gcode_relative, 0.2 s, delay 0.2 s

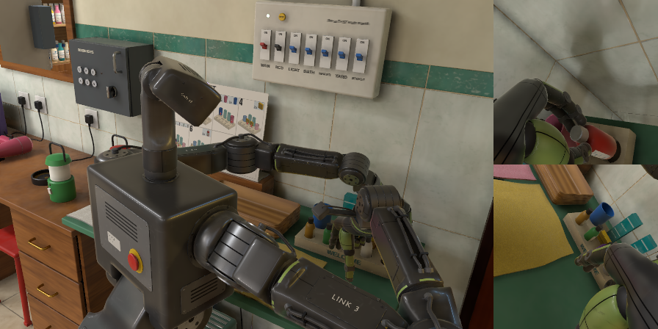R 330 -238 1010, 0 0 -100, 64 76 0, 96, tips 15 -12 123, 24 106 124, 6 106 126, -10 40 66, -22 39 59. L 563 -239 980, 10 -6 -99, -81 58 -11, 20, tips 15 -29 124, 23 -64 125, 6 -64 125, -10 -43 56, -22 -42 51. Base. Camera -384 -651 1559, 65 66 -39, 72 -69 4

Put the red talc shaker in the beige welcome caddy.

T2 G91 G1 X-1.7 Y-0.5 Z-3.5 A1.3 B-0.7 C0.0 S4.9
